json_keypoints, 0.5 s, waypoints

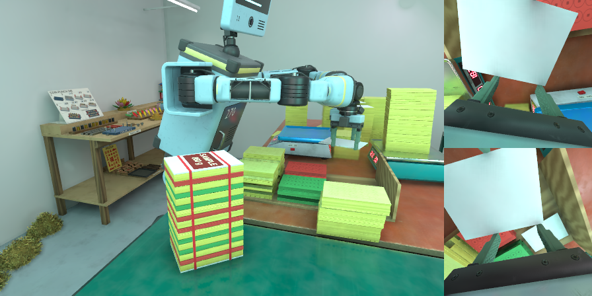R 545 65 168, -1 -5 -100, 95 -30 1, 76. L 535 215 168, 1 5 -100, -95 30 0, 76. Base. Camera 540 -1101 464, -40 88 -27, 91 41 -2
{"right": {"points": [546.2, 71.7, 287.3, 499.5, 80.0, 167.1, 591.1, 51.0, 167.9]}, "left": {"points": [533.3, 209.0, 288.0, 489.2, 229.4, 168.2, 580.7, 200.6, 168.0]}, "base": [0.0, 0.0, 0.000]}

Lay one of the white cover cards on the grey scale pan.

{"right": {"points": [544.5, 75.8, 288.4, 498.3, 85.5, 168.0, 590.4, 57.2, 169.0]}, "left": {"points": [531.6, 208.0, 288.7, 487.3, 226.1, 168.7, 579.1, 197.9, 168.9]}, "base": [-21.6, 49.4, 0.128]}
